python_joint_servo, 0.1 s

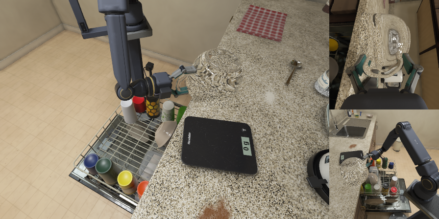R joints 15 58 -1 93 72 91 -62, 547 104 996, -2 99 -15, 0 15 99, 88. Camera 913 -121 1414, -54 20 -82, 33 95 1
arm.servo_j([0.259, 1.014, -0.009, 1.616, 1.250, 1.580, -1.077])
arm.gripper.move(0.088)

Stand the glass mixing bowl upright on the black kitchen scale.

arm.servo_j([0.185, 0.813, -0.068, 1.674, 1.185, 1.484, -0.946])
arm.gripper.move(0.078)
